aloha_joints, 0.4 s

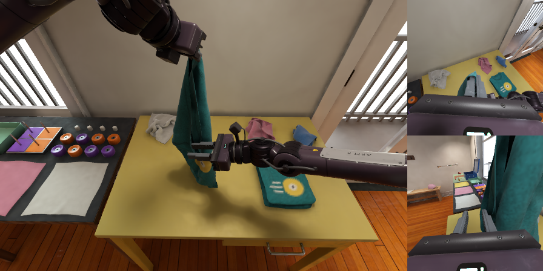R joints 82 45 -113 99 9 18 73, 535 31 1061, 25 93 -26, 97 -26 0, 32. L joints 106 33 -70 98 -76 -12 125, 596 20 1339, 66 -39 -64, -51 -86 0, 2. Torso joints 819. Base. Head 0 45. Camera 138 0 1532, 70 0 -71, 0 -100 0
[1.857, 0.580, -1.224, 1.716, -1.320, -0.205, 2.175, 0.02, 1.423, 0.790, -1.979, 1.733, 0.151, 0.321, 1.273, 0.29, 0.819, 0.000, 0.000, 0.000, 0.000, 0.786]

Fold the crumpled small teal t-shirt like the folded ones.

[1.857, 0.580, -1.223, 1.717, -1.321, -0.206, 2.176, 0.00, 1.407, 0.795, -1.974, 1.755, 0.163, 0.262, 1.271, 0.29, 0.819, 0.000, 0.000, 0.000, 0.000, 0.787]
